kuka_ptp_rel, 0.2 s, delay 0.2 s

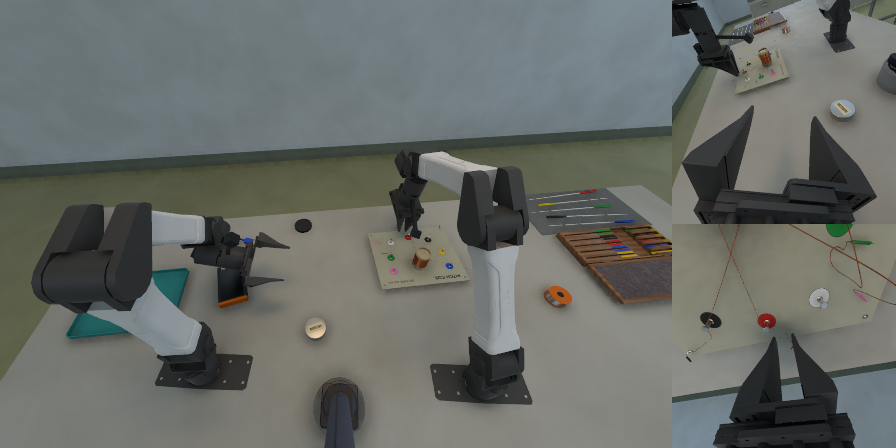R joints 14 38 74 58 89 5, 478 -186 29, 17 6 -98, -16 99 3, 20. L joints -6 -1 141 45 19 58, 265 146 129, 6 -94 -33, -90 9 -42, 75. Camera -81 3 645, 68 3 -73, 4 -100 0

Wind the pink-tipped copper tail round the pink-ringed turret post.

R: PTP_REL {A1 0.09, A2 0.79, A3 -4.48, A4 3.38, A5 0.00, A6 -0.31}
R: GRIP(19.9)
